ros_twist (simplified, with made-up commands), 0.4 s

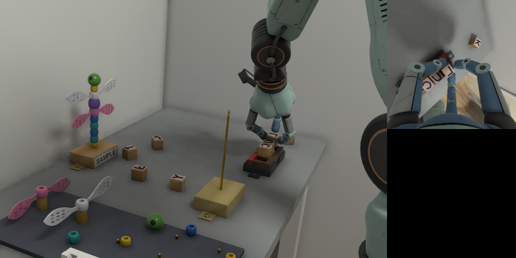R 260 -292 59, 4 -51 -86, -83 -50 26, 21, tips 0 -19 146, 12 7 143, -19 11 146. Base. Camera -33 668 407, 43 -84 -34, -87 -48 7

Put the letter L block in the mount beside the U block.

twist: {linear: {x: -0.001, y: 0.000, z: -0.022}, angular: {x: 0.00, y: 0.02, z: 0.02}}
gripper: {position: 0.006}
thumb: {thumb_x: 0.000, thumb_y: -0.003, thumb_z: 0.000}
index: {index_x: 0.000, index_y: 0.000, index_z: 0.000}
middle: {middle_x: 0.003, middle_y: 0.001, middle_z: -0.002}
cmd_vel: {linear: {x: 0.000, y: 0.000}, angular: {z: 0.000}}
